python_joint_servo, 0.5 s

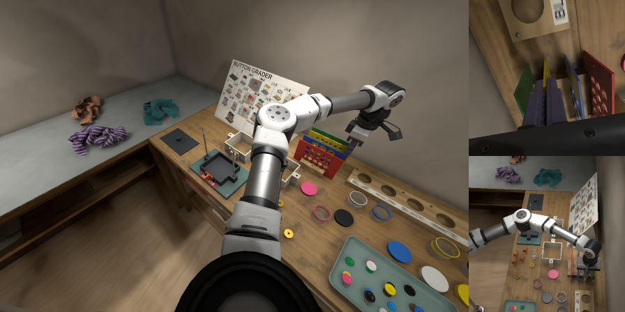R joints -2 97 93 66 82 91 59, 787 -329 112, 0 0 -100, -83 55 0, 3. Torso joints 601. Base. Head 10 47. Camera 249 13 592, 67 11 -73, 17 -99 0
arm.servo_j([-0.039, 1.700, 1.616, 1.158, 1.434, 1.585, 1.038])
arm.gripper.move(0.003)
torso.move(0.601)
base.move(0.000, 0.000, 0.000)
head.move(0.169, 0.822)

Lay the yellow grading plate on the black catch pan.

arm.servo_j([0.007, 1.828, 1.540, 1.089, 1.357, 1.709, 1.013])
arm.gripper.move(0.000)
head.move(0.172, 0.821)
